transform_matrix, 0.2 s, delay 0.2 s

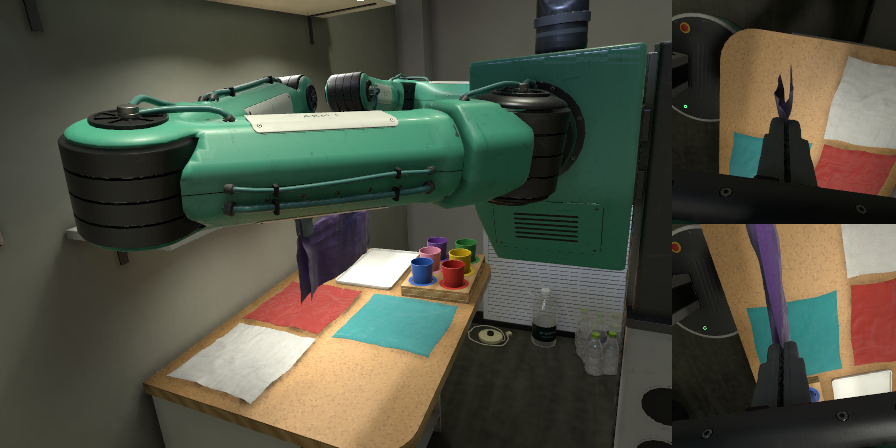R 409 33 375, 0 0 -100, 100 2 0, 2. L 407 228 376, -1 1 -100, 100 3 -1, 2. Base. Camera -31 801 601, 52 -80 -30, -85 -52 -10
right matrix: -0.018 1.000 -0.004 0.409 1.000 0.018 -0.001 0.033 -0.001 -0.004 -1.000 0.375; gripper: 0.002
left matrix: -0.026 1.000 -0.012 0.407 1.000 0.026 0.005 0.228 0.005 -0.012 -1.000 0.376; gripper: 0.002
base: 0.000 0.000 0.000

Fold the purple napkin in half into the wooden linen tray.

right matrix: -0.019 1.000 -0.004 0.410 1.000 0.019 -0.002 0.033 -0.002 -0.004 -1.000 0.413; gripper: 0.000
left matrix: -0.026 1.000 -0.013 0.406 1.000 0.026 0.005 0.228 0.006 -0.013 -1.000 0.414; gripper: 0.000
